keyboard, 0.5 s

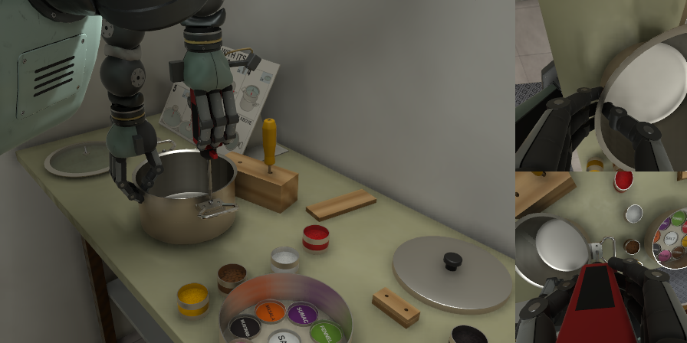R -82 340 768, 2 100 -3, 48 -3 -88, 36, tips 0 -32 144, 23 18 147, 0 22 147, -23 19 146. L -232 487 832, 0 100 2, 87 -1 49, 0, tips 0 9 144, 23 -4 146, 0 -6 146, -23 -4 146. Base. Camera 588, 0 47 88, 100 0 0

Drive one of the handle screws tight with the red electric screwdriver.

R> f6 x15
